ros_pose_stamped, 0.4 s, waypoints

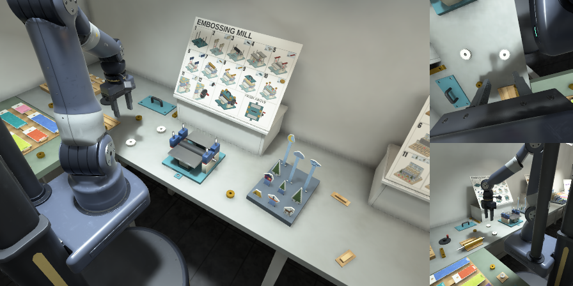R 314 159 126, 0 -1 -100, -100 0 0, 50. Base. Camera -202 -535 702, 65 38 -66, 54 -84 5
pose: {position: {x: 0.3138, y: 0.1589, z: 0.1256}, orientation: {x: 0.709, y: -0.706, z: 0.006, w: 0.004}}
gripper: {position: 0.0504}
base: {forward: 0.0000, left: 0.0000, turn_left: 0.000}

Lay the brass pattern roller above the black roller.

pose: {position: {x: 0.2782, y: 0.3087, z: 0.0739}, orientation: {x: 0.708, y: -0.706, z: -0.003, w: 0.000}}
base: {forward: 0.0000, left: 0.0002, turn_left: 0.000}
